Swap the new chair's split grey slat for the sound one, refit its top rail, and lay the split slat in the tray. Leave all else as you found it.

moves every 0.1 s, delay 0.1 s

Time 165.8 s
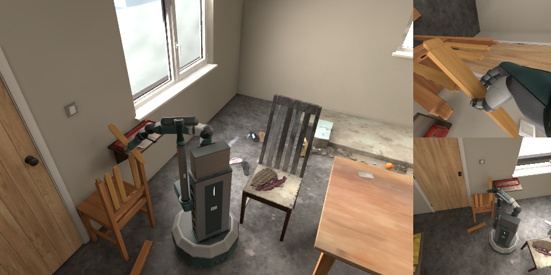C535 R366771598448567553439515422037t515521624i521573625m504573625e496737599

R485522450505484516500
R488525453505485517500
R492528456505486519500
R494530459504487520500
R496533462504489521500
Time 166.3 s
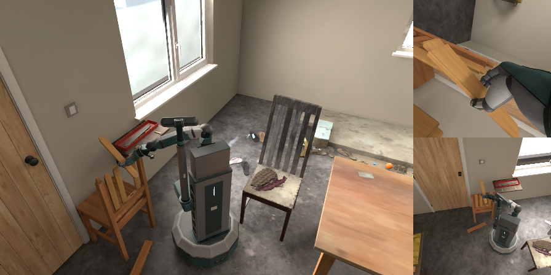C535 R358782575419542541458508409037t515520624i521573625m504573625e495737600

R498536466503490521500
R500541474503492522500
R502549484504495522500
R502555499504499520500
R502558517504503517500t503540485
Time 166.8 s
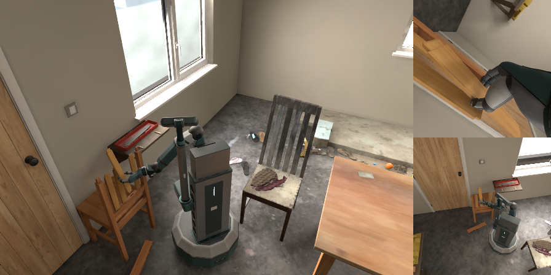C535 R357803562405505531469500405037t515520624i521573625m504573625e481737596

R501556531505507513500
R500550539504509508500
R498541540503509505500
R497532535503508503500
R495523527502506502500
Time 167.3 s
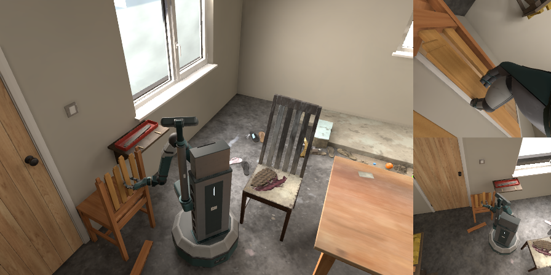C535 R357828579410486542458500409037t515520624i521573625m504573625e448746589

R495515519501505502500
R495510513501503501500
R496505509501502500500
R497502505
R498501502500501500500
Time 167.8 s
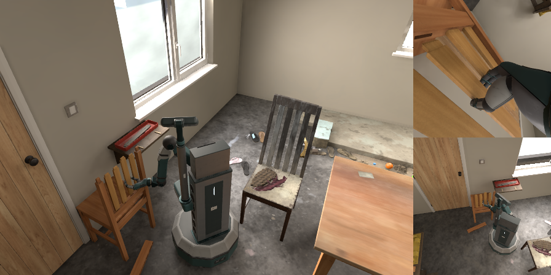C535 R354834587413484547452501412037t515520624i521573625m504573625e437753591

R499500501
hold
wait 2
R501502499500500500500
R502504498
R502503498
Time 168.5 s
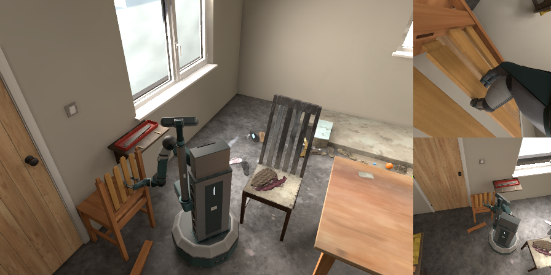C535 R354835587413484547452501412037t515520624i521573625m504573625e436753591

R502501499500500500500
R501500500
hold
hold
R500501500
R500502499
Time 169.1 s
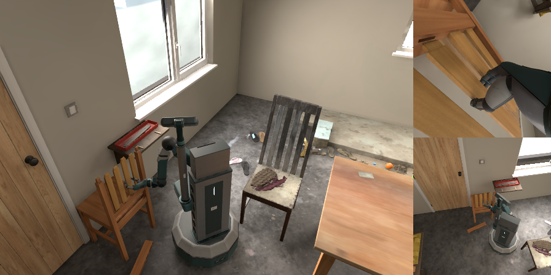C535 R355836586413484547452501412037t515520624i521573625m504573625e436754590

R500504499
R500505499
R500505499
R500505500
R500505501499500500500
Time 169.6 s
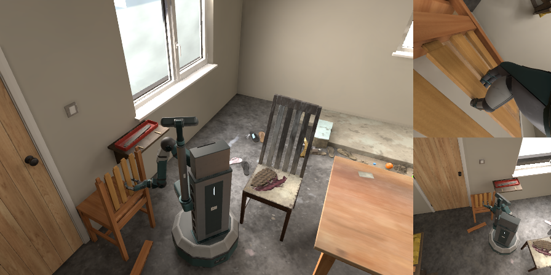C535 R355838586413484547453501412037t515520624i521573625m504573625e434755590

R500506501498500499500
R500505501
R500505501
R500505500
R500505500
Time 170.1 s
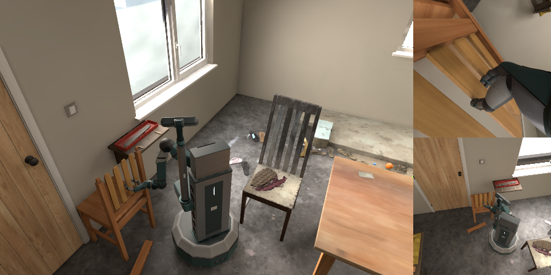C535 R355841587413485547452500412037t515520624i521573625m504573625e431758590

R500503500
hold
hold
R500500500500500500500
hold
hold
hold
R500500500
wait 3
Rt503529491i500480495m500490497
R501501500t501509498i500494499m500497499
R501503500500500499500t500499500i500501500m500501500
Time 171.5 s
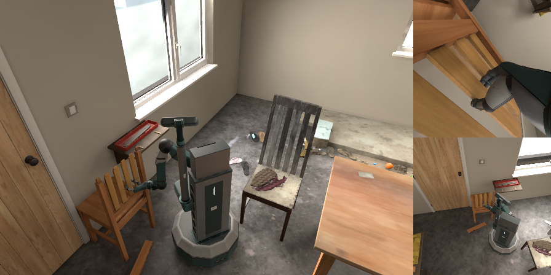C535 R354842586413485547453499412037t514520624i521573625m504573625e430758590

Rt500497500i500503500m500503500
Rt501495500i500505500m500505500
Rt502482500i500518500m500518500
Rt501477499i500522499m500522500
Rt501484500i500516500m500516500
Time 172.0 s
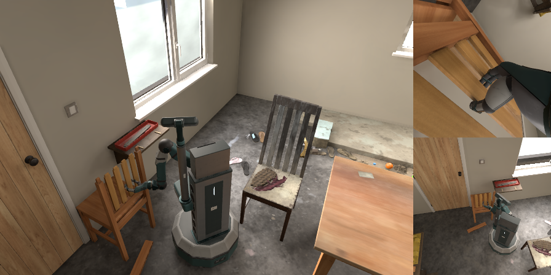C535 R355842586413485547453500412053t514512624i521581626m504581625e430759589

Rt500494500
Rm500501500
Ri500499500
R501500499
R503500498m501500500
